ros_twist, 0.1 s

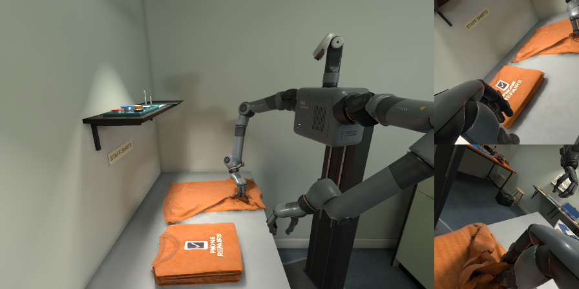R 373 -232 62, -1 9 -100, -13 99 9, 0, tips 16 36 124, 24 51 125, 6 52 125, -13 48 121. L 420 252 203, 7 -6 -100, -80 59 -9, 28, tips 17 -24 124, 26 -69 125, 6 -69 125, -15 -69 121. Base. Camera 808 785 722, -26 -92 -29, -96 27 -2

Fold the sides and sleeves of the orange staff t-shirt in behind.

right_twist: {linear: {x: -0.003, y: 0.031, z: -0.057}, angular: {x: -0.23, y: -0.01, z: -0.04}}
right_gripper: {position: 0.000}
right_thumb: {thumb_x: 0.000, thumb_y: 0.000, thumb_z: 0.000}
right_index: {index_x: 0.000, index_y: 0.000, index_z: 0.000}
right_middle: {middle_x: 0.000, middle_y: 0.000, middle_z: 0.000}
right_ring: {ring_x: 0.000, ring_y: 0.000, ring_z: 0.000}
left_twist: {linear: {x: 0.000, y: 0.000, z: 0.000}, angular: {x: 0.00, y: 0.00, z: 0.00}}
left_gripper: {position: 0.028}
left_thumb: {thumb_x: 0.000, thumb_y: 0.000, thumb_z: 0.000}
left_index: {index_x: 0.000, index_y: 0.000, index_z: 0.000}
left_middle: {middle_x: 0.000, middle_y: 0.000, middle_z: 0.000}
left_ring: {ring_x: 0.000, ring_y: 0.000, ring_z: 0.000}
cmd_vel: {linear: {x: 0.000, y: 0.000}, angular: {z: 0.00}}
